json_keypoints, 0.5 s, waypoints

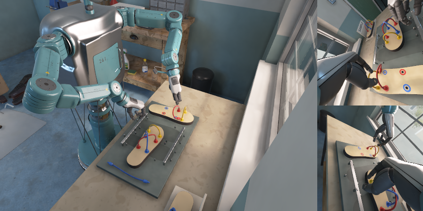R 398 -139 107, 0 0 -100, 77 64 0, 10, tips 15 29 124, 16 64 126, 6 44 74. L 528 46 135, 14 12 -98, -65 76 0, 10, tips 15 -29 124, 15 -65 125, 6 -43 74. Base. Camera 806 -745 817, -33 68 -65, 89 46 3
{"right": {"points": [397.8, -139.0, 227.4, 386.6, -148.4, 107.4, 409.3, -129.4, 107.4], "thumb": [15.2, 29.4, 124.2], "index": [15.6, 64.2, 125.7], "middle": [6.0, 43.7, 74.0]}, "left": {"points": [511.7, 31.1, 252.9, 518.4, 57.0, 135.0, 537.7, 34.3, 134.8], "thumb": [14.9, -29.2, 124.2], "index": [15.2, -64.6, 125.3], "middle": [6.5, -43.4, 74.4]}, "base": [0.0, 0.0, 0.000]}

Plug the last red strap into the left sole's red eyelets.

{"right": {"points": [397.5, -138.9, 226.8, 386.5, -148.2, 106.8, 408.8, -129.6, 106.9], "thumb": [15.1, 29.2, 124.2], "index": [15.6, 64.5, 125.9], "middle": [6.0, 43.6, 74.0]}, "left": {"points": [531.7, 11.9, 255.0, 520.1, 24.7, 135.3, 548.4, 16.0, 135.3], "thumb": [14.9, -29.3, 124.2], "index": [15.1, -64.8, 125.3], "middle": [6.5, -43.3, 74.5]}}
